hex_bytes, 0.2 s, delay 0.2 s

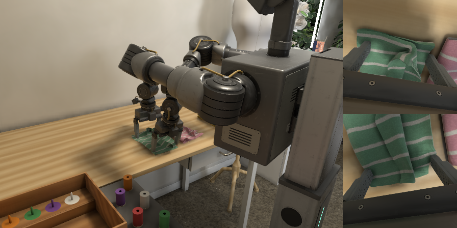R -4 594 1076, -13 97 19, 81 -1 58, 109. L -86 595 1191, 1 100 1, 82 -1 57, 104. Base. Camera 1392, 1 39 92, 100 -4 0

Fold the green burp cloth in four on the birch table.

8008008008008008000248008008008008008000DE800800800
